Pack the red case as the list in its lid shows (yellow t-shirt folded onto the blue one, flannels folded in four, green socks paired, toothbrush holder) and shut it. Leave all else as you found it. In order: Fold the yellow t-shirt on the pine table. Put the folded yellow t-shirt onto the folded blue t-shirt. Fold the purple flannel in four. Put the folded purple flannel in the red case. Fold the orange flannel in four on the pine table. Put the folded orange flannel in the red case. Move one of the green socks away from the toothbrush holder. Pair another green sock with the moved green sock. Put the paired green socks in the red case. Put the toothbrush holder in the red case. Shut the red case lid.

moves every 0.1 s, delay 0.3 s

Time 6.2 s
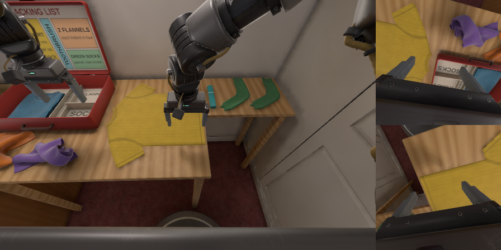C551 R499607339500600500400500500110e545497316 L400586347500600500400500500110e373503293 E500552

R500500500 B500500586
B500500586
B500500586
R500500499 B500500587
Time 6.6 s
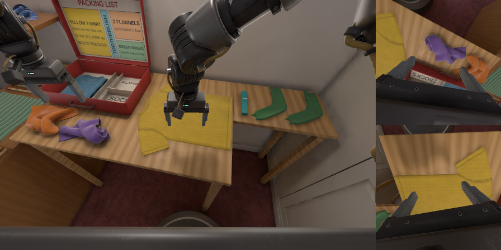C551 R499606339500600500400500500110e545497316 L400586347500600500400500500110e373503293 E500552

B500500588
B500500587
B500500584
B500500581
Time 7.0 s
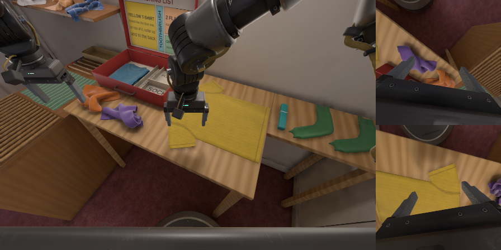C551 R499607339500600500400500500110e545497316 L400586347500600500400500500110e373503293 E500552

B500500580
B500500575
B500500571
B500500566
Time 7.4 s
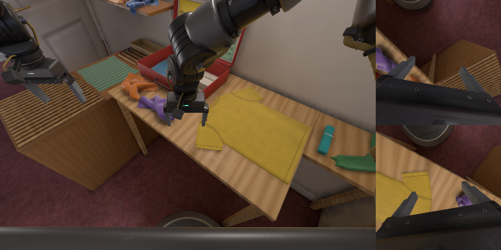C551 R499607339500600500400500500110e545497316 L400586347500600500400500500110e373503293 E500552

B500500561
B500500555
R501500500 L501499500 B500500548
B500500541
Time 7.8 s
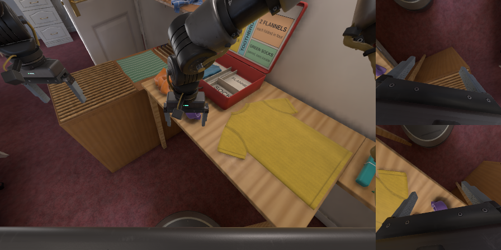C551 R499607339500600500400500500110e545497316 L400586347500600500400500500110e373503293 E500552

B500500535
L501500501 B500500528
R501499500 L501500501 B500500520
B500500512
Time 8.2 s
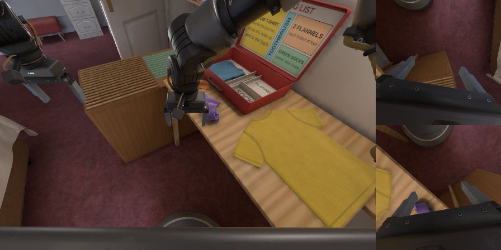C551 R499607339500600500400500500110e545497316 L400586347500600500400500500110e373503293 E500552

R502500500 L502500500
B501500501
B503500499
B505500499
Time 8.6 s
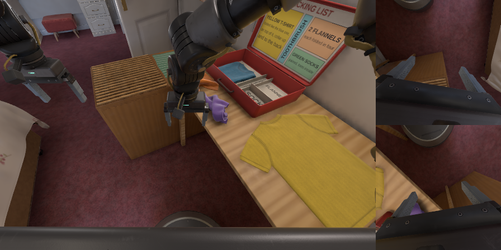C551 R500606339500600500400500500110e546497316 L401586347500600500400500500110e373503293 E500552

B506500499
B507500500
B509500500
B510500500
